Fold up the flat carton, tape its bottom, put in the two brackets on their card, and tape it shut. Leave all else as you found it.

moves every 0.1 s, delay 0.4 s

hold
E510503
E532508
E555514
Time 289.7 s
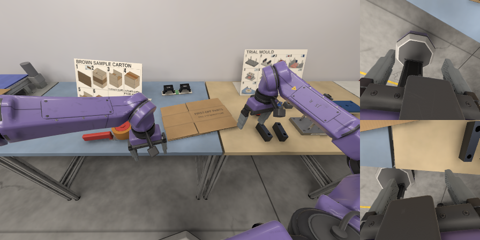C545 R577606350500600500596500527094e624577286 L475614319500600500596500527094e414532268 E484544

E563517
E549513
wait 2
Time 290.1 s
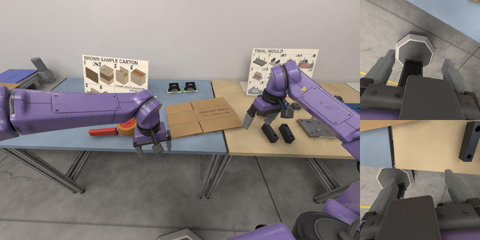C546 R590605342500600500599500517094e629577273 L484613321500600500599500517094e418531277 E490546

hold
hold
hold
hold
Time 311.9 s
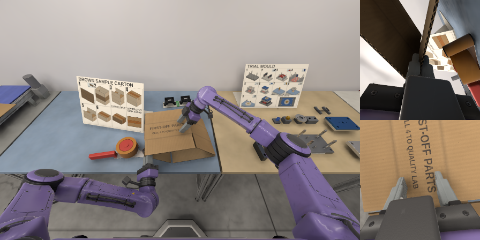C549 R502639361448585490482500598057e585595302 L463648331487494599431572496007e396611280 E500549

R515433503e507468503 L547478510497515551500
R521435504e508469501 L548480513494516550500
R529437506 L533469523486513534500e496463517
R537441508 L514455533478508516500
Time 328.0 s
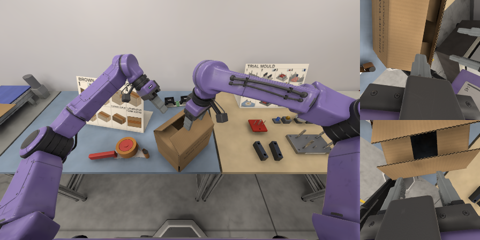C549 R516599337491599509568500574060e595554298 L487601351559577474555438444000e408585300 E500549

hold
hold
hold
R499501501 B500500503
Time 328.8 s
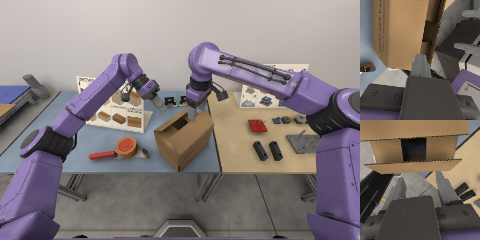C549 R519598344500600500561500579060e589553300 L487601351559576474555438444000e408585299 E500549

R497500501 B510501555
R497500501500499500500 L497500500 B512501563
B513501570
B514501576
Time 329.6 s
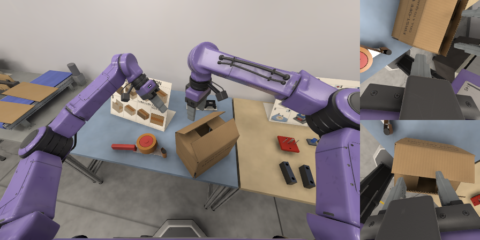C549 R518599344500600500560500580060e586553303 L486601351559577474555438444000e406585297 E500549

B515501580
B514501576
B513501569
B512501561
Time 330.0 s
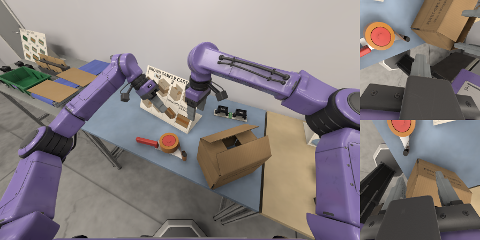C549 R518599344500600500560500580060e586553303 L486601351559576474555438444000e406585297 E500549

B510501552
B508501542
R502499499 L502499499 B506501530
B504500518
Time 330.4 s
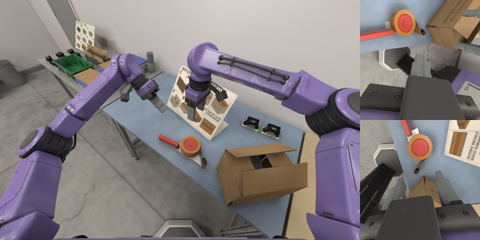C549 R518599344500600500560500580060e587553302 L486601351559576474555438444000e407585298 E500549

R503499499 L503499499
R503500499500501500500 L503500500
hold
L501500500
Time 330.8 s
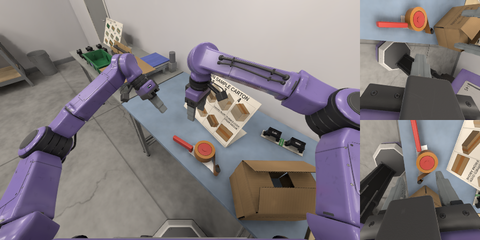C549 R518599344500600500560500580060e589553300 L486601351559576474555438444000e408585299 E500549

hold
hold
R499521500
R499542500e504522505
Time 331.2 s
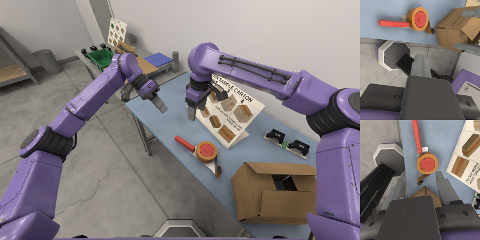C549 R518598344500600500561500579060e589553300 L486601351559576474555438444000e408585300 E500549

R499559499e504532507
R498562500e504535506
R498563500e502533505
R497562500e500532504
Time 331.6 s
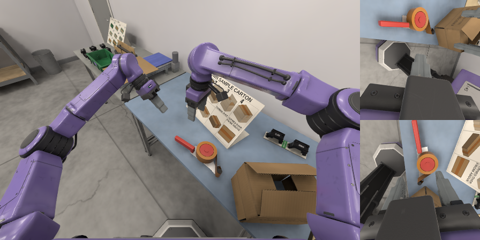C549 R518602344500600500561500579060e590556301 L487601351559576474555438444000e409585300 E500549

R497562499e498534504
R497562499e497534503 Le500499500
R498563499e497533501 L499500500
R499560499e495530501
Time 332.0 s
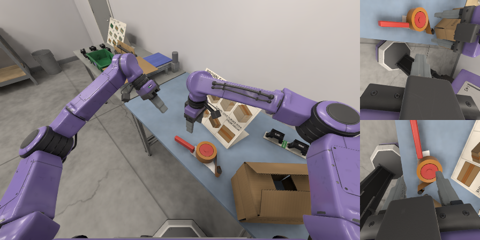C549 R518623344500600499561500579060e590567302 L487601351559576474555438444000e409585299 E500549

R499542500e496523500
R499521500e498512500
hold
hold
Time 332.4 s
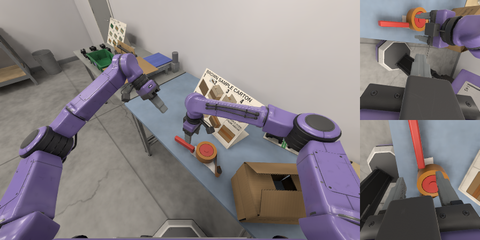C549 R517646344500600499561500579060e588579303 L486601351559576474555438444000e408585300 E500549

R501499500500499500500
R501500500
hold
R500500500
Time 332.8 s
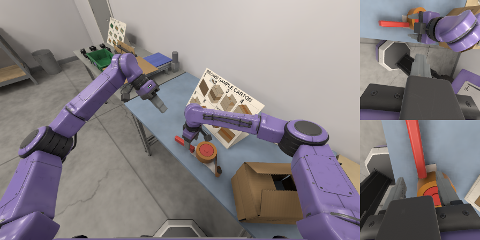C549 R517653344500600500561500579060e588581303 L486601351559576474555438444000e409584300 E500549

R500508501
R500522502500501500500
R500536503
R500543502e492523499
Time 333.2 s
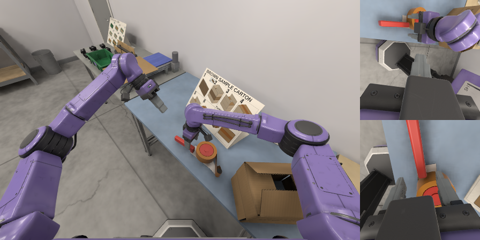C549 R517653344500600500560500580060e588581303 L486601351559576474555438444000e408584299 E500549

R500540501e495523497
R500532500501500500500
R500520499
hold
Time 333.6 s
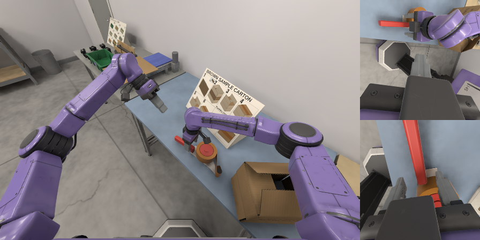C549 R517663345500600499561501579060e586586303 L486601351559576474555438444000e409584300 E500549

hold
hold
R500500500500500500460
R500500500500500500460
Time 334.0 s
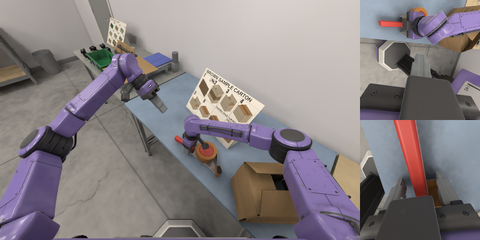C549 R517672345500600500561500579060e584591303 L486601351559576474555438444000e408585300 E500549

R500500500500500500460
R500500500500500500490
R500500500500500500490
R500500500500500500490
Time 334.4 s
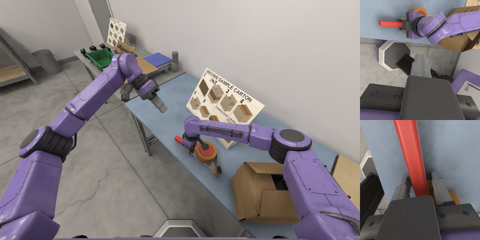C549 R517672345500600500561500579026e584591303 L486601351559576474555438444000e408585300 E500549

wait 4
R500490500
R500478500
R500457501e507479502
R502440500e510473501
R510432499
R519432499
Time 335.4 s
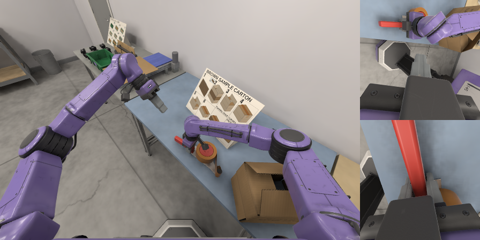C549 R517671345500600500561500579026e585589303 L486601351559576474555438444000e408585299 E500549

R526434499e525465492
R529434500e523468490
R530434500
R529435499
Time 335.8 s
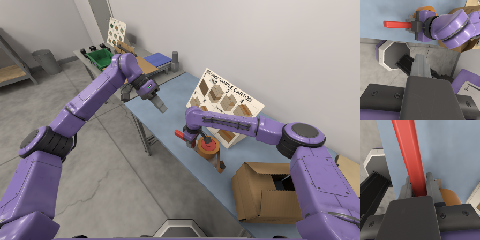C549 R519652345500600501561500579026e591579302 L486601351559576474555438444000e409585299 E500549

R529435499e519469485
R528435499e516471485
R529434500e513472485
R527437500
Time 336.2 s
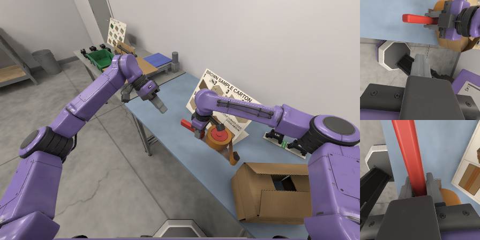C549 R528630345499600501561500579026e599569298 L486602351559576474555438444000e408585299 E500549

R520455500
R510476499
hold
L500500500
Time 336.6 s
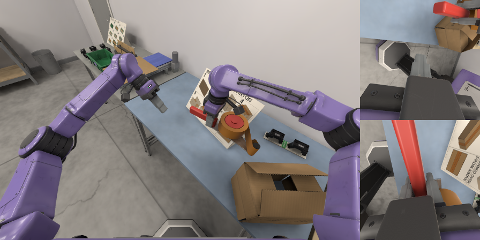C549 R538608345499600500561500579026e605558293 L486601351559576474555438444000e408585299 E500549

hold
hold
R501498499 B499500498
B497500491
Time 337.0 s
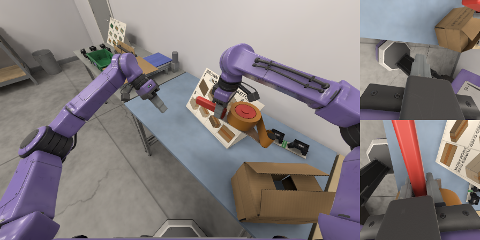C549 R542599345499600500561500579026e606556291 L486601351559576474555438444000e408584300 E500549

B495500479
L502499498 B492500467
R503498498500501499500 B489500456
L503499498 B487501447
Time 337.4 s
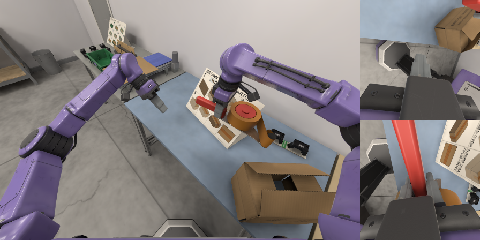C549 R542599345500600500561500579026e606555290 L486601351559576474555438444000e409584299 E500549

R502498497 L502499498 B485501438
B483501432
B482501427
L500499499 B481502423
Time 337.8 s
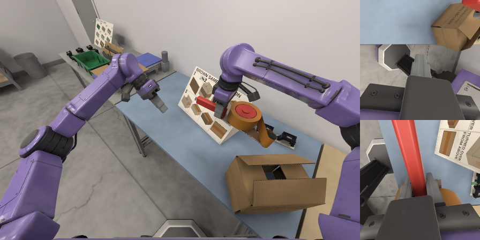C549 R542599345500600500561500579026e608555287 L487601351559576474555438444000e411584300 E500549

R501498499 B480502420
B480502420
B480502421
B481502424
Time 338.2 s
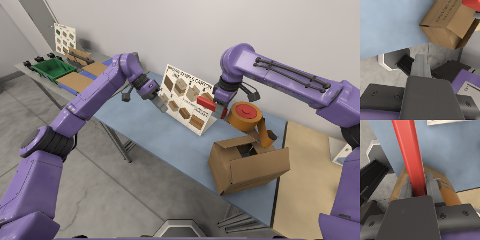C549 R542599345500600500562500579026e608555286 L487601351559576474555438444000e411584301 E500549

B482501429
B483501435
B485501441
B487501449
